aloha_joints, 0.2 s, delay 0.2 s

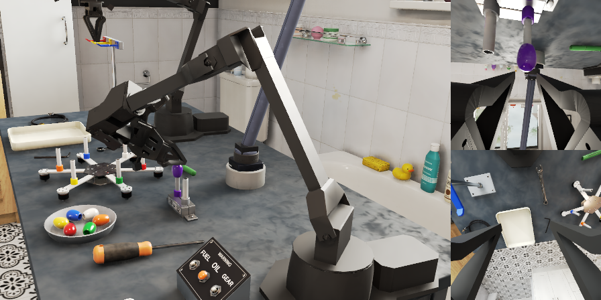R joints -1 -19 91 2 109 -1, 300 -468 323, 0 3 -100, 0 100 3, 66. L joints 49 30 88 50 96 -129, 195 77 114, -84 -21 -51, 23 -97 2, 29. Camera 451 988 452, -35 -88 -32, -93 36 3
[0.855, 0.518, 1.542, 0.879, 1.677, -2.259, 0.44, -0.018, -0.340, 1.585, 0.035, 1.897, -0.011, 1.00]

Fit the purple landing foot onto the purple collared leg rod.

[0.859, 0.514, 1.542, 0.881, 1.682, -2.252, 0.23, -0.018, -0.340, 1.585, 0.035, 1.897, -0.011, 1.00]
